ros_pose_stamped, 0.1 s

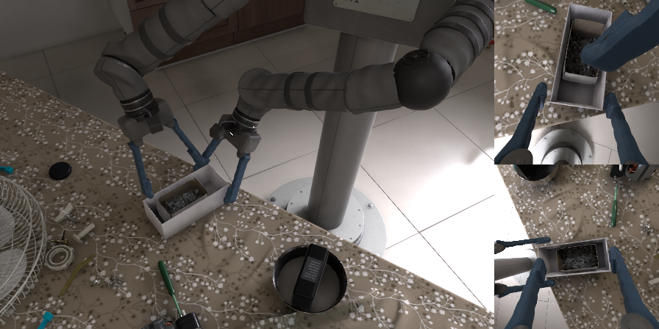R 546 -293 137, 17 40 -90, 88 -47 -4, 117. L 464 -239 42, 46 -26 -85, -49 -87 0, 107. Camera 1029 70 871, -60 -24 -77, -37 93 0
right_pose: {position: {x: 0.5456, y: -0.2929, z: 0.1375}, orientation: {x: -0.837, y: -0.499, z: -0.179, w: 0.132}}
right_gripper: {position: 0.1168}
left_pose: {position: {x: 0.4642, y: -0.2386, z: 0.0422}, orientation: {x: 0.930, y: -0.242, z: 0.266, w: 0.070}}
left_gripper: {position: 0.1069}

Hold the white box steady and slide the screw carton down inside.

right_pose: {position: {x: 0.5466, y: -0.3345, z: 0.1667}, orientation: {x: -0.838, y: -0.499, z: -0.177, w: 0.134}}
left_pose: {position: {x: 0.4640, y: -0.2387, z: 0.0421}, orientation: {x: 0.930, y: -0.242, z: 0.266, w: 0.070}}
